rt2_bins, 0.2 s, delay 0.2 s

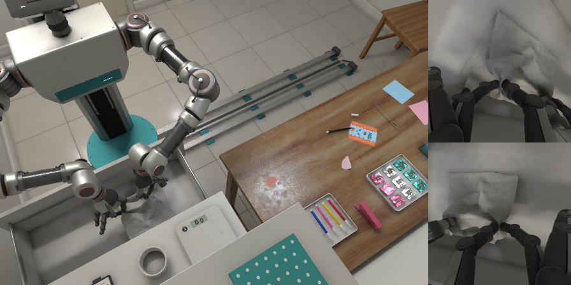R 574 -109 687, 24 19 -95, 23 -97 -13, 0, tips 0 -10 145, 23 100 132, 0 7 145, -23 99 132. L 555 11 675, 23 -20 -95, 45 -85 28, 1, tips 0 11 145, 23 -99 132, 0 -7 144, -23 -64 146. Base. Camera 1050 36 1857, -42 25 -87, 50 87 1

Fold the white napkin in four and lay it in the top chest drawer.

0 128 124 119 128 128 128 255 128 128 128 128 128 128 128 128 128 128 128 128 128 124 117 128 128 128 255 128 128 128 128 128 128 128 128 128 128 128 128 128 128 128
